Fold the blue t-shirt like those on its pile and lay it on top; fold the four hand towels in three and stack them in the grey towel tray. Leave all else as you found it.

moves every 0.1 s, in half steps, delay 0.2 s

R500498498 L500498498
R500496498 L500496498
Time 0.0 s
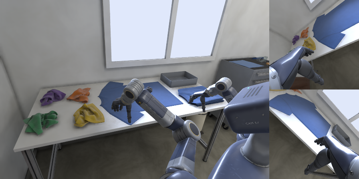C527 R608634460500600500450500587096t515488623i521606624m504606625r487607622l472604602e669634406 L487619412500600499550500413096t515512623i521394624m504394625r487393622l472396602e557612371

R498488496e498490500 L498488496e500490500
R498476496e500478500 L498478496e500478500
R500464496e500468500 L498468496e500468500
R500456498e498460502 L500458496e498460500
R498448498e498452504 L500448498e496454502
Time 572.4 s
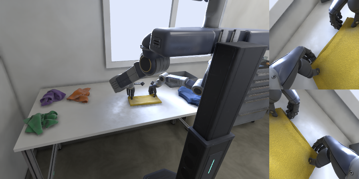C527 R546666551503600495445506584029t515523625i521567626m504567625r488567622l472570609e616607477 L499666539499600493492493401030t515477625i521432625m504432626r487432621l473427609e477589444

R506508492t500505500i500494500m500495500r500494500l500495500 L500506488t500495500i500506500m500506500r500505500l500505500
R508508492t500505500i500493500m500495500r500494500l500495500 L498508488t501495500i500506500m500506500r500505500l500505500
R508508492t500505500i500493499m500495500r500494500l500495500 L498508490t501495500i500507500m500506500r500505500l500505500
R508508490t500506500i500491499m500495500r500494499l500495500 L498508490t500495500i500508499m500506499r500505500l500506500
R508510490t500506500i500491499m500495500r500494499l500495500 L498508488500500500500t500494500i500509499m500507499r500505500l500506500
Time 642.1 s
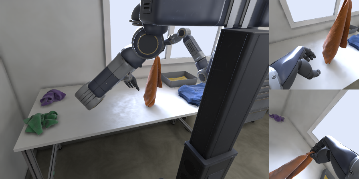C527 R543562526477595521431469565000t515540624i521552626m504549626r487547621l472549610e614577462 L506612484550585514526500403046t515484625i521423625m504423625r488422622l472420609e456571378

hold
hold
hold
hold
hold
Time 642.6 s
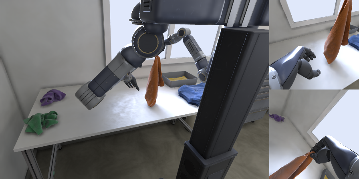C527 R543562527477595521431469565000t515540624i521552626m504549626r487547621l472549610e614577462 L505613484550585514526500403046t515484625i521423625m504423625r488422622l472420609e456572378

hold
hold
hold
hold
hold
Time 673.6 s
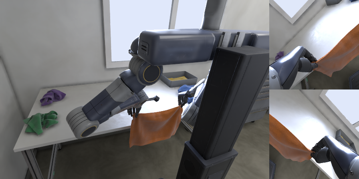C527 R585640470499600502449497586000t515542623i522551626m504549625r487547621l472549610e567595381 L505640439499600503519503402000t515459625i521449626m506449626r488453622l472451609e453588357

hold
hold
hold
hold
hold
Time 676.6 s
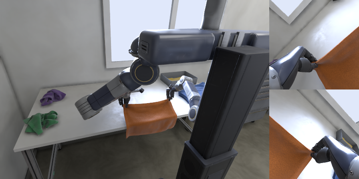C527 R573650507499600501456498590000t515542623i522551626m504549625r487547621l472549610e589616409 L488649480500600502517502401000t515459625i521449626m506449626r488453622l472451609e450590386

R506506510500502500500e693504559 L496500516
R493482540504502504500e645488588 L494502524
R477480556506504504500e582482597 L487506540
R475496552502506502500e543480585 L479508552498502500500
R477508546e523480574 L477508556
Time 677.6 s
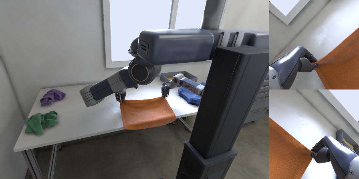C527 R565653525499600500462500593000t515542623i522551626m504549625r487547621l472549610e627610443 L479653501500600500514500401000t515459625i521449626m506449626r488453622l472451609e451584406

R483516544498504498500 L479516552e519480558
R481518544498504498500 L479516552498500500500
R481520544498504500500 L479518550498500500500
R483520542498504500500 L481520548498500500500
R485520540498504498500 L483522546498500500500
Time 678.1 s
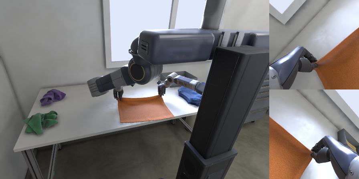C527 R560658538500600497466503594000t515542623i522551626m504549625r487547621l472549610e622603458 L473657517501600498513498401000t515459625i521449626m506449626r488453622l472451609e457580421

R485518534 L485520540498502500500
R488514526500502500500 L486514528
R494510514500502500500 L490508516500500502500
R498502504 L496502504
hold
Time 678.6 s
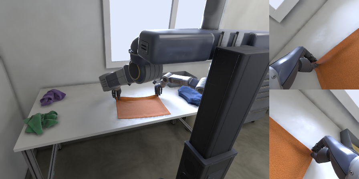C527 R556663548501600495468505595000t515542623i522551626m504549625r487547621l472549610e615598466 L469663528501600495512495401000t515459625i521449626m506449626r488453622l472451609e468580432

hold
hold
R500500498
hold
hold
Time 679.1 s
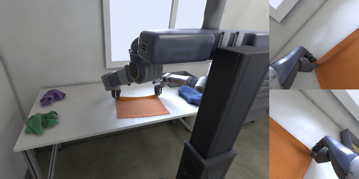C527 R556663548501600495468505595000t515542623i522551626m504549625r487547621l472549610e615598466 L468663528501600495512495401000t515459625i521449626m506449626r488453622l472451609e469580432

L504496496
hold
hold
L500498496
Rt506537478i496473486 Lt507456473
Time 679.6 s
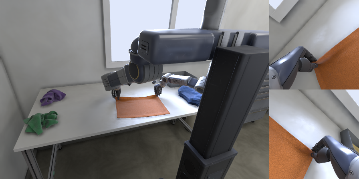C527 R556664548501600495468505595000t515542623i522551626m504549625r487547621l472549610e615598466 L468663528501600495512495401000t515459625i521449626m506449626r488453622l472451609e469580432

Rt504527486i498482492m500495496r500506501l499506501 Lt505468482i498517492m499506495r499494501l499494501
Rt501500498i499504499m499513500r500514501l498516501 Lt501497496i500495499m498489499r499486501l498484502
Rt500478501i500520500m500522501r498528502l500527500 Lt500521500i499480500m499482500r499476501l500473500
Rt501473502i500523499m500526501r500519500l501520499 Lt500526500i499476499m500478500r500476500l501481499
Rt501476502i500521499m500517500r501509499l501511499 Lt501524501i499480499m500484500r501486499
Rt501491500i500509499m500507499r502506499l501506499 Lt500509500i500492499m500492500r501494498l501494499
Rt500499500i500502500
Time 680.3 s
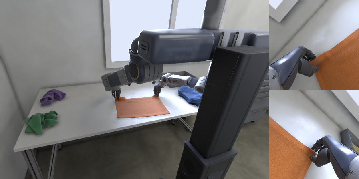C527 R556664548501600495468505595036t515521624i521572626m504573626r486572622l472575610e615598466 L468663528501600495512495401036t515479624i521428625m504428625r487427623l472426610e469580432

Lt500499500r500499500
Ri500499500
hold
R500498500 L502496500
R500496502 L500494502
R500494504 L500494502
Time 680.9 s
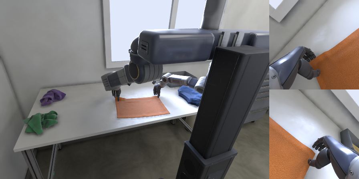C527 R556664548501600495468505595044t515517624i521576625m504577625r488577622l472579609e614598467 L468663528501600495512495401045t515483624i521423625m504423625r487423622l472421609e469580432

R498496504 L498496502
R498496504 L500494502
R498496504 L500494504
R500494504 L500494502
R500494504 L500494502
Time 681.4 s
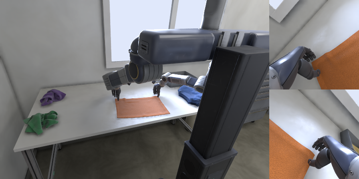C527 R555663550501600495468505595044t515517624i521576625m504577625r488577622l472579609e613597468 L468663530501600495512495401045t515483624i521423625m504423625r487423622l472421609e471580434

R500496504 L500494502
R498496502 L500496502
hold
R500498498
L502496496
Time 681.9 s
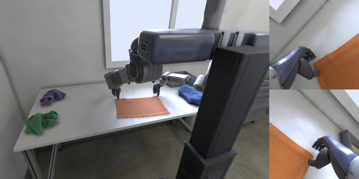C527 R555662552501600495468505595044t515517624i521576625m504577625r488577622l472579609e613596469 L467662532501600495512495401045t515483624i521423625m504423625r487423622l472421609e473579436

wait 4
R500498496
hold
hold
R500480500 L500480496
R500464504e506486514 L500464498
R498458504500494500500 L500458498500496500500
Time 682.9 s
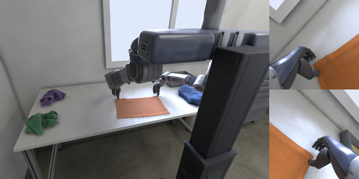C527 R555661552501600495468505595044t515517624i521576625m504577625r488577622l472579609e613596469 L468661532501600495512495401045t515483624i521423625m504423625r487423622l472421609e472579435

R498462500500488500500 L502462496500494500500e480478498
R498470498500482500500 L506468492500490500500
R498476496502476502500 L512474486502486500500
R494478492502472502500 L520480480502484500500
R492480490502472502500 L524480474502482500500
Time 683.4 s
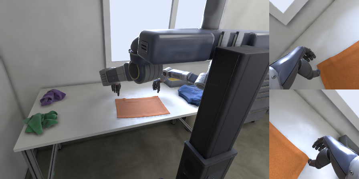C527 R554652552501600496456504590044t515517624i521576625m504577625r488577622l472579609e616593471 L469652531501600496520496402045t515483624i521423625m504423625r487423622l472421609e464574433

R490480488502472502500 L527482468502482500500
R490482484500474502500 L533484463500484500500
R488486480500474500500 L541486455500484500500e484496486
R486488478502472500500 L547488449502484500500e486500486
R484490476502472502500 L551490443500484500500e490508484
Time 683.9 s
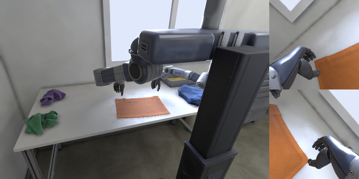C527 R551647549501600497434503575044t515517624i521576625m504577625r488577622l472579609e618593471 L477647522501600498535497406045t515483624i521423625m504423625r487423622l472421609e458572428

R484492472500474502500 L557492439500484500500e496514486
R483492466500474502500 L563494433502484500500e500516488
R481492464500472502500 L569496427500484500500e504520490
R481496462502474500500 L569496423500486500500e508522494
R483496462502478500500 L565498427500486500500e512524496
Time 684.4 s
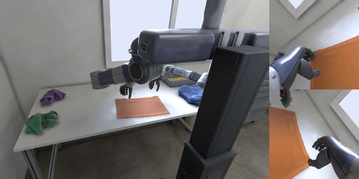C527 R546645542500600499417501555044t515517624i521576625m504577625r488577622l472579609e619593471 L493645506501600500549499413045t515483624i521423625m504423625r487423622l472421609e456576423

R485496468500482500500 L555498437500488500500e516520500
R490498474500486502500 L543500453500492500500
R494500484 L524500474
R500500494500498500500
L500500498
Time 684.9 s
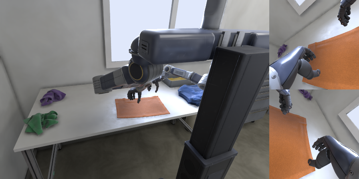C527 R543645534500600500409500542044t515517624i521576625m504577625r488577622l472579609e620595469 L506645491500600501557500418045t515483624i521423625m504423625r487423622l472421609e459581422

hold
R500498498
hold
hold
L498500500
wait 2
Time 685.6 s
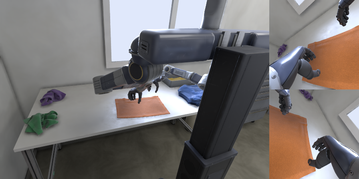C527 R543645534500600500409500542044t515517624i521576625m504577625r488577622l472579609e620594469 L506645492501600500557500417045t515483624i521423625m504423625r487423622l472421609e459581422

hold
B500499502
B502494509
B504488520
B505481530
B507476539
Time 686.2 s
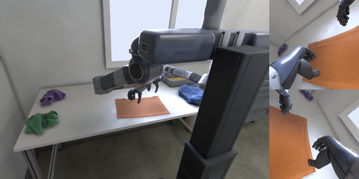C527 R541645535500600500408500540044t515517624i521576625m504577625r488577622l472579609e619594472 L505645491501600500558500419045t515483624i521423625m504423625r487423622l472421609e460581420

B509470548
L504498498 B511466557
B513462563
B514459569
B515456573
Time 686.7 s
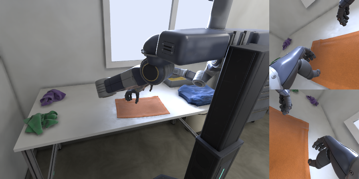C527 R526645539500600500403500523044t515517624i521576625m504577625r488577622l472579609e614594493 L499645489501600500572500430045t515483624i521423625m504423625r487423622l472421609e467581411

B516454576
B516453578
B516453579
B516454578
B515455575
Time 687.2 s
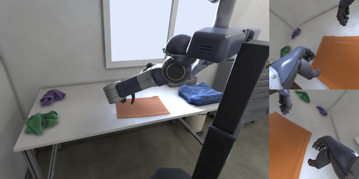C527 R501645539500600500400500494044t515517624i521576625m504577625r488577622l472579609e598594520 L490645484500600500589500454045t515483624i521423625m504423625r487423622l472421609e482581400

B514457571
B514460566
B512464560
B510468553
B508473545
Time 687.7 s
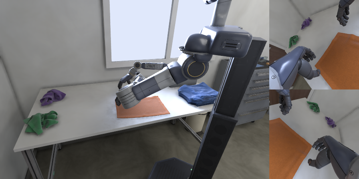C527 R479645533500600500405500467044t515517624i521576625m504577625r488577622l472579609e578594541 L482645477500600500598500479045t515483624i521423625m504423625r487423622l472421609e497581394

B507479536
B505485526
B503491515
hold
hold
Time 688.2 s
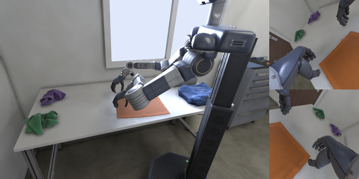C527 R468645528500600500411500454044t515517624i521576625m504577625r488577622l472579609e567594548 L479645473500600500600500494045t515483624i521423625m504423625r487423622l472421609e505581392

R502498496 L500500498 B500500500
R496506496 L494508502
R490518496500502500500 L484516506
R484528496500502498500 L476528510500502498500
R482536494502502498500 L472536510500504498500
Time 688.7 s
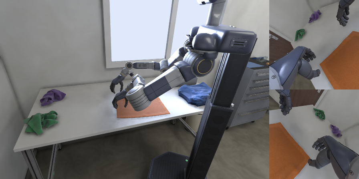C527 R466646527500600500411500454044t515517624i521576625m504577625r488577622l472579609e565594547 L478646473500600501600500494045t515483624i521423625m504423625r487423622l472421609e505582393

R486542494502502498500 L476542510500504498500
R490546494502504500500 L482546506e502508520
R494546496 L492546504500502500500e504510518
R500544498 L498544502e506512514
R502536500500500500500 L502536498
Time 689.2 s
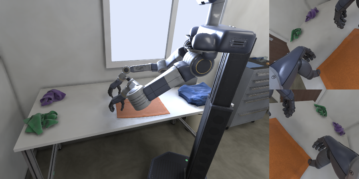C527 R462658526502600501410502456044t515517624i521576625m504577625r488577622l472579609e560594542 L471658475502600500600498491045t515483624i521423625m504423625r487423622l472421609e506584398

R504526498 L502526498500500500500
R502512498 L502514498
hold
R502496500
hold
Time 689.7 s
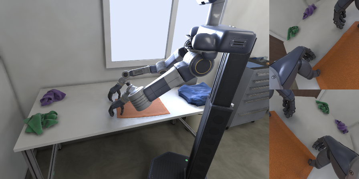C527 R462666526502600501410502456044t515517624i521576625m504577625r488577622l472579609e559595540 L471665475503600500600497491045t515483624i521423625m504423625r487423622l472421609e507586399

hold
hold
R502500498 L502500500
R502504498 L502502500
R502506500 L502504500
R504506500
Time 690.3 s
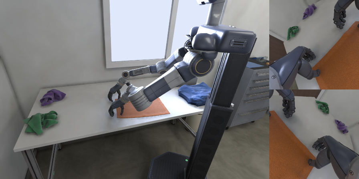C527 R462666526502600501410502456044t515517624i521576625m504577625r488577622l472579609e559595540 L471666475503600500600497491045t515483624i521423625m504423625r487423622l472421609e507587399

R504506500 L502504498
R504506500 L502506498
L502508500
L500508500
hold
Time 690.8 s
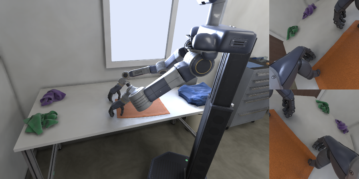C527 R462667526502600501410502457044t515517624i521576625m504577625r488577622l472579609e558595539 L471667475502600500600498491045t515483624i521423625m504423625r487423622l472421609e508587400

R502506498
hold
R504506500
R504506500500500500500 Lt501499500
R506506500t500505500i500496500m500495500r500494500l500495500 L504506500t500495500i500504500m500504500r500505500l500505500
